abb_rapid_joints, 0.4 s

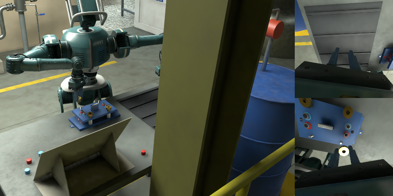R joints 101 41 -98 135 -86 84 -128, 298 -119 134, 1 -1 -100, 66 -75 1, 29. L joints 127 83 -120 118 -83 94 34, 358 382 169, -1 0 -100, -1 -100 0, 30. Torso joints 410. Base. Camera 1831 -435 1041, -78 38 -50, 40 91 6
T_ROB_R: MoveAbsJ [100.8,40.8,-98.3,135.1,-85.5,83.9,-128.1], vmax, fine, tool0;
T_ROB_R: g_MoveTo 29.4;
T_ROB_L: MoveAbsJ [126.8,82.7,-120.3,118.0,-82.9,93.8,33.7], vmax, fine, tool0;
T_ROB_L: g_MoveTo 30.1;
Set_torso [409.5];
Set_base [0.0,0.0,0.0];

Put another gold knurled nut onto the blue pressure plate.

T_ROB_R: MoveAbsJ [99.8,39.2,-99.4,136.2,-87.4,82.4,-128.9], vmax, fine, tool0;
T_ROB_R: g_MoveTo 23.5;
T_ROB_L: MoveAbsJ [126.8,82.8,-120.2,118.0,-82.9,93.8,33.7], vmax, fine, tool0;
Set_base [0.1,-0.2,0.0];
